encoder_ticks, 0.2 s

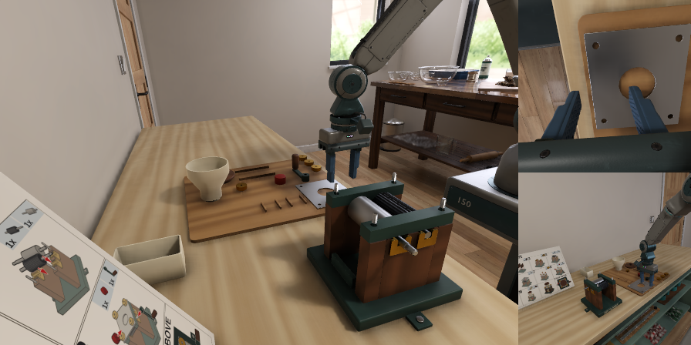R joints 36 22 12 118 -8 41 73, 449 -186 52, 0 0 -100, 100 -2 0, 51. Torso joints 490. Base. Camera 824 374 342, -25 -89 -39, -95 30 -6
2456,2302,2190,3389,1962,2511,2875,51,490,0,0,2048

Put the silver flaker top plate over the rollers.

2450,2330,2179,3398,1953,2474,2879,51,490,0,0,2048
